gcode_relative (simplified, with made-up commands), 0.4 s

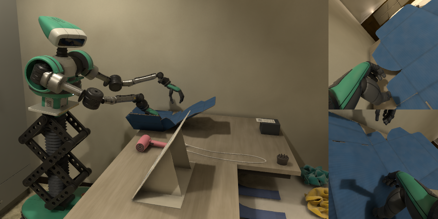R 553 174 817, 0 0 -100, 81 58 0, 75, tips 15 2 124, 21 92 125, 4 91 125, -12 93 121, -28 94 107. L 663 466 917, 13 -2 -99, -99 2 -13, 40, tips 15 -19 125, 21 -74 125, 4 -74 126, -12 -75 122, -28 -77 110. Base. Camera 985 -1706 1462, -18 95 -27, 98 19 3

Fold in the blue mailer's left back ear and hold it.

T1 G91 G1 X-0.1 Y-0.4 Z-3.8 A0.0 B0.0 C0.0 S75.7
T1 M100 (middle) -0.1 1.2 0.2
T2 G91 G1 X8.8 Y5.1 Z-3.6 A0.2 B-0.5 C1.4 S39.7
